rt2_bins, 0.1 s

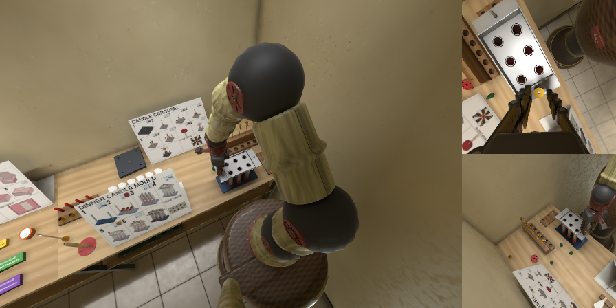R 418 43 1020, 1 0 -100, -89 45 -1, 34. Base. Camera 37 164 1849, 45 -22 -87, -43 -90 0

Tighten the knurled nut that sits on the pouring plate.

0 127 128 128 128 128 174 189 128 128 128
